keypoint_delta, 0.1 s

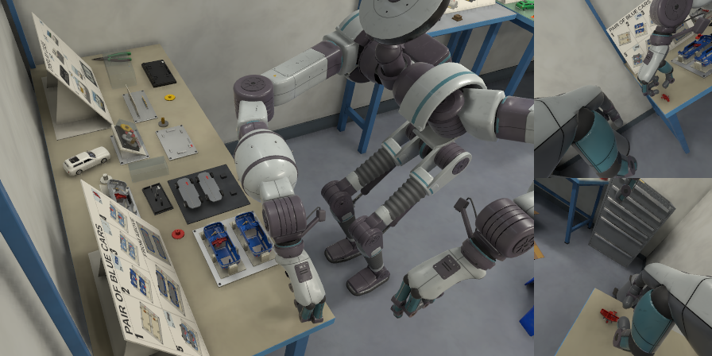R 136 961 545, -2 100 6, 39 6 -92, 7, tips 24 39 134, 26 78 136, 9 54 93. L 356 824 479, 0 100 0, 90 0 43, 40, tips 21 -16 153, 21 -99 155, 9 -54 92. Base. Camera 998, 4 70 71, 100 -5 0

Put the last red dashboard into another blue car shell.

R500505500498500504502500496t500500500i500500500m500500500 L501500500503500502495500498t500500500i500499500m500500500 B500500500
